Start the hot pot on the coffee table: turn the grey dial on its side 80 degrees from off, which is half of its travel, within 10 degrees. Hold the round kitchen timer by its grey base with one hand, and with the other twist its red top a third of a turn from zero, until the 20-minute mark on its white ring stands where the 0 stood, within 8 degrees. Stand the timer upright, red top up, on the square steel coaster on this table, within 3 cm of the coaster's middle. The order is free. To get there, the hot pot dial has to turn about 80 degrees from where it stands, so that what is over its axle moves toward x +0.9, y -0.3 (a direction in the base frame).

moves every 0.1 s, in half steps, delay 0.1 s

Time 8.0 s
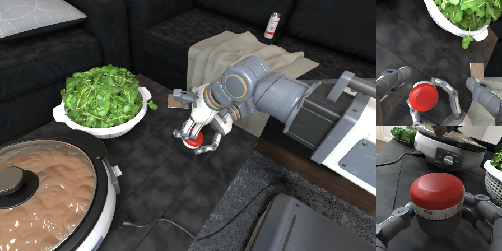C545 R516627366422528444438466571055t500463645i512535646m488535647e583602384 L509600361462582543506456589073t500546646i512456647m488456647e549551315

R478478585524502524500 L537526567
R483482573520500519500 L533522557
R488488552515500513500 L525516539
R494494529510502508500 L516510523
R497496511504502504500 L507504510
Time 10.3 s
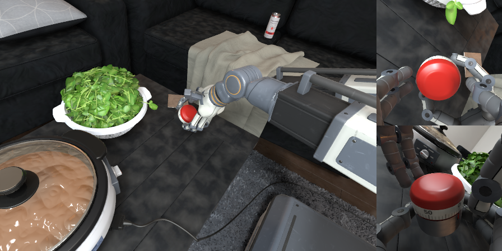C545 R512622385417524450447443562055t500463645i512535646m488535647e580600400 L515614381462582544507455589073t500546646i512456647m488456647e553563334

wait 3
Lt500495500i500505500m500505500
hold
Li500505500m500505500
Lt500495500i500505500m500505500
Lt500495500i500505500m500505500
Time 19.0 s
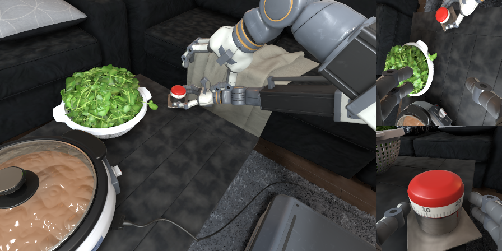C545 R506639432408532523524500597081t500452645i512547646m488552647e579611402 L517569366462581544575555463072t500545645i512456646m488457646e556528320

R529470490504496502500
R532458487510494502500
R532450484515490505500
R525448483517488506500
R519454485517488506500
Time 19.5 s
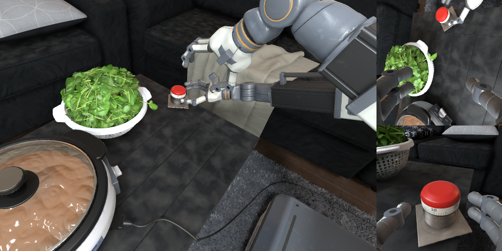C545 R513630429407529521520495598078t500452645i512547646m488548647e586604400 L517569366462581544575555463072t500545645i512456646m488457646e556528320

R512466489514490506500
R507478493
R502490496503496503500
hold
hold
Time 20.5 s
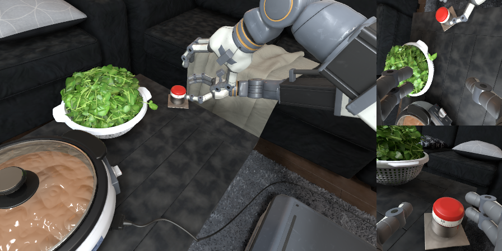C545 R515621423403521515511482598067t500457645i512541647m488542647e590600399 L517569366462581544575555463072t500545645i512456646m488457646e556528320

R483498431525482510500t500511500i500488500m500488500
R480498421529478511500t500511500i500488500m500488500
R478498420529478511500t500512500i500489500m500488500
R478496420529478511500t500507500i500495500m500495500
R478498420529478511500t500505500i500496500m500495500
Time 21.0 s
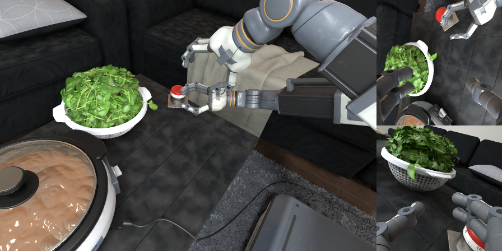C545 R509620405401512502497459591035t500473645i512524647m488525647e587604390 L517569366462581544575555463072t500545645i512456646m488457646e556528320

R477498418532476511500m500498500
R475498420532476511500t500508497i500493498m500493498
R474498421529478511500t500502500i500498500m500498500
R470502422529478511500t500507498i500495499m500495499
R465504423529478511500t500498501i500502501m500502501
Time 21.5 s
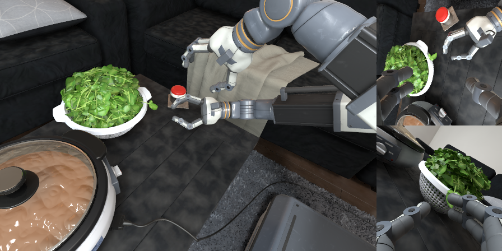C545 R502619383401504484485435575023t500479644i512519646m488520646e582607382 L517569366462581544575555463072t500545645i512456646m488457646e556528320

R462506426531476510500t500498501
R460506426531476510500i500503501
R460506426529478511500
R462506426529478511500
R462504426529478511500
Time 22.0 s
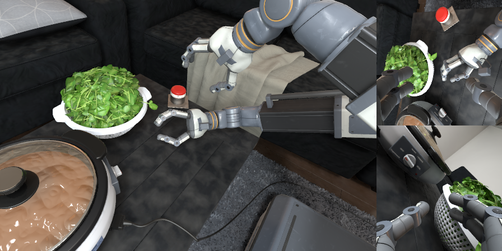C545 R492620364406502465479416550026t500478645i512521647m488521647e570610375 L517569366462581544575555463072t500545645i512456646m488457646e556528320

R461506427531478510500
R461508430531478510500
R463510439529478511500
R467512452526478511500
R473514465524482508500
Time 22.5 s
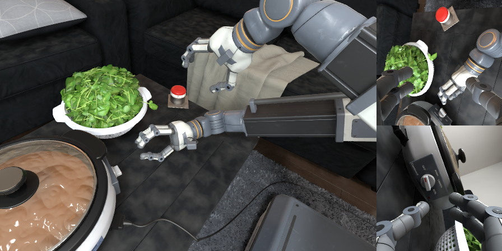C545 R482622346415506448481404521027t500477645i512521647m488521647e556610369 L517569366462581544575555463072t500545645i512456646m488457646e556528320

R482512481517488506500
R492510491511492503500
R497506497
hold
hold
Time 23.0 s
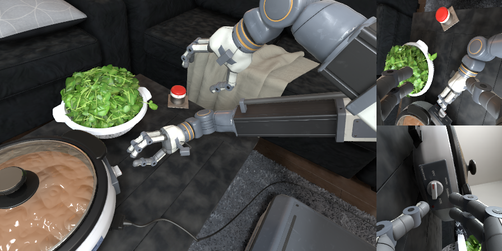C545 R478624342419509442483402509027t500477645i512521647m488521647e549611369 L517569366462581544575555463072t500545645i512456646m488457646e556528320

hold
hold
hold
R501500501
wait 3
R497504494
R493506490
R487510482501500501500
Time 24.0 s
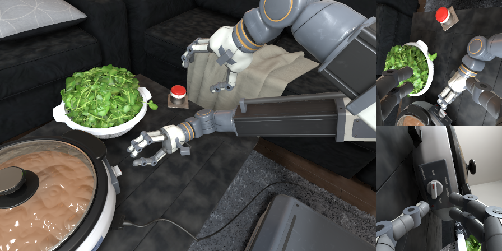C545 R478624342419509442483402509027t500477645i512521647m488521647e549611369 L517569366462581544575555463072t500545645i512456646m488457646e556528320

R480514475
R476514471
R474510472
R478506476
R482504484501498501500
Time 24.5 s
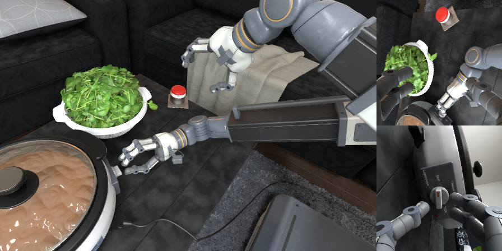C545 R472627336419509442483402508027t500477645i512521647m488521647e544614364 L517569366462581544575555463072t500545645i512456646m488457646e556528320

R489502491
R493500493
hold
hold
hold
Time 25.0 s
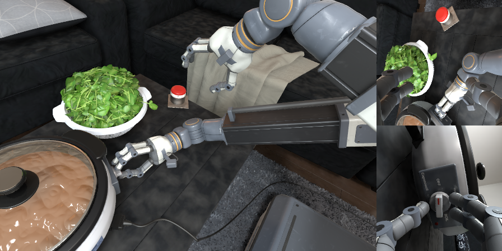C545 R469627333419509442484402508027t500477645i512521647m488521647e541614362 L517569366462581544575555463072t500545645i512456646m488457646e556528320

Rt500505500i500495500m500495500
hold
R500502500t500505500i500495500m500495500
Rt500505500i500494500m500495500
Rt500505500i500495500m500495500
Rt500505500i500494500m500495500
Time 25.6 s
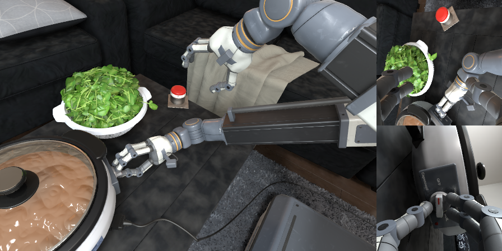C545 R469628333419509442484402508016t500483645i512516647m488516647e540614362 L517569366462581544575555463072t500545645i512456646m488457646e556528320

Rt500505500i500499500m500499500
Rt500505500i500500499m500502500
Rt500503499i500495498m500497499
Rt500505497i500492497m500494498
R500500500493502495500t500506497i500490497m500493498
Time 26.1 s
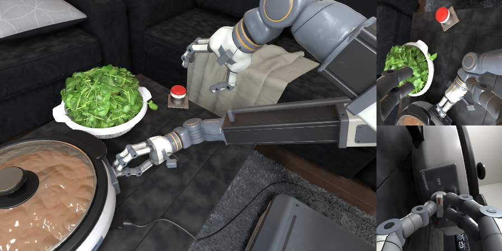C545 R469628333419509442484402508009t500488646i512515647m488513647e541614362 L517569366462581544575555463072t500545645i512456646m488457646e556528320

R500500500479504486500t500507497m500494498
R501500499464504473500t500508497m500494498
R501500499448506461500t500509496m500493497
R501500501438506453500t500509496i500494498m500492497
R500500500433506450500t500510496m500491497
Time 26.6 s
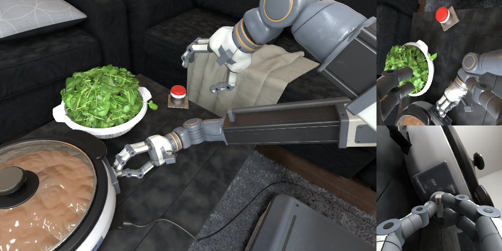C545 R469628333419509442468411532005t500489645i512510646m488511646e541614362 L517569366462581544575555463072t500545645i512456646m488457646e556528320

R500500500433508450500
R503500500433508450500
R501500499434508452500
R500500500437506455500
R500500500448506461500m500491496
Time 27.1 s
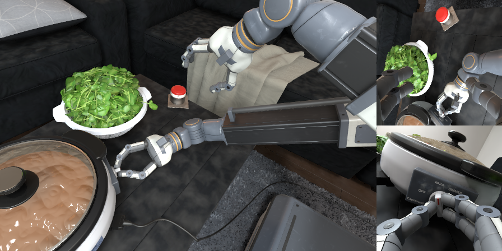C545 R469628333419509442443465574005t500489645i512510646m488511647e541614362 L517569366462581544575555463072t500545645i512456646m488457646e556528320

R501500499459504470500
R501500499475504482500
R500500500489502491500
hold
hold
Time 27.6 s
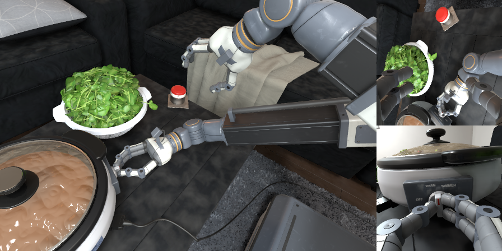C545 R469627333419509442442503582004t500489645i512510646m488511647e541614362 L517569366462581544575555463072t500545645i512456646m488457646e556528320

R503500500t500507497i500495499m500493497
Rt500502499i500498499m500498499
R504500502t500499500i500501500m500501500
R507500505t500498500i500502500m500502500
R515500511t500497500i500503500m500503500
R525498515t500496500i500504500m500504500
R537488520t500488500i500512500m500512500
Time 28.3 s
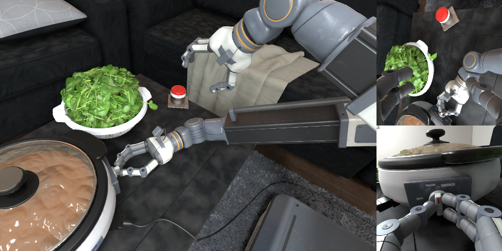C545 R471627335419509442442503582009t500487645i512512646m488513647e542614363 L517569366462581544575555463072t500545645i512456646m488457646e556528320

R550478525t500481500i500520500m500519500
R561468528t500480500i500520500m500519500
R565462527m500514500
R563460524
R556466520i500503500
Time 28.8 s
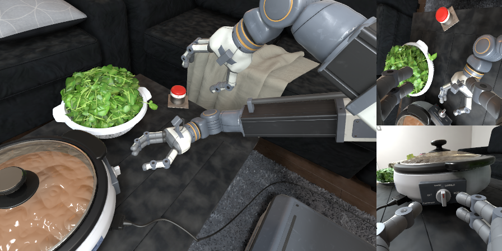C545 R484621341419509442442503582050t500466645i512533647m488533647e555608368 L517569366462581544575555463072t500545645i512456646m488457646e556528320

R539474513
R524484508
R511494503
hold
hold
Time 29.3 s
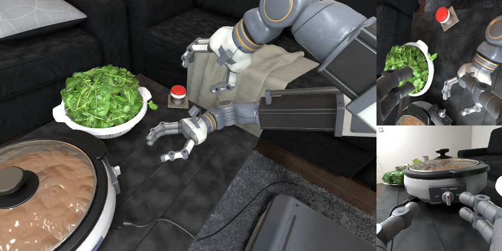C545 R493615344419509442442503582055t500463645i512535647m488536647e564602370 L517569366462581544575555463072t500545645i512456646m488457646e556528320

R500500500
hold
hold
hold
hold
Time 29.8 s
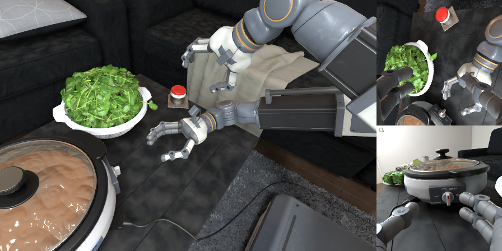C545 R493615344419509442442503582055t500463645i512535647m488536647e564602370 L517569366462581544575555463072t500545645i512456646m488457646e556528320

hold
hold
hold
hold
hold
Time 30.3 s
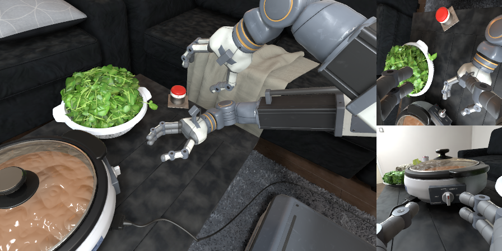C545 R493615344419509442442503582055t500463645i512535647m488536647e564602370 L517569366462581544575555463072t500545645i512456646m488457646e556528320

hold
hold
hold
hold
hold
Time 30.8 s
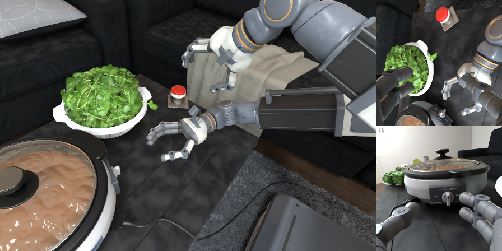C545 R493615344419509442442503582055t500463645i512535647m488536647e564602370 L517569366462581544575555463072t500545645i512456646m488457646e556528320

done
